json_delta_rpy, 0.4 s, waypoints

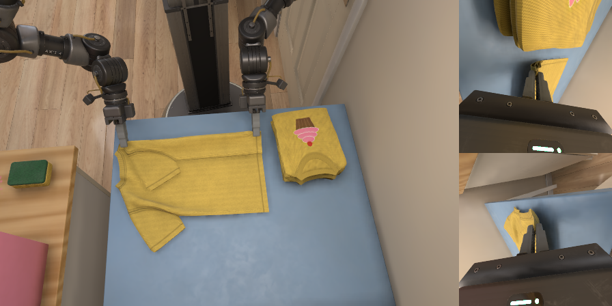R 332 -302 807, 69 -10 -71, -71 10 -70, 5. L 386 90 809, 69 -10 -72, 71 -10 70, 4. Camera 808 -74 1687, -39 7 -92, 22 98 -1

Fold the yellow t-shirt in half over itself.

{"right": {"position": {"x": -16.9, "y": 2.9, "z": -19.1}, "rotation": {"roll": 0.0, "pitch": -0.6, "yaw": 0.0}, "grip": 0.06}, "left": {"position": {"x": -16.0, "y": 2.6, "z": -19.0}, "rotation": {"roll": 0.0, "pitch": -0.4, "yaw": 0.3}, "grip": 0.06}}
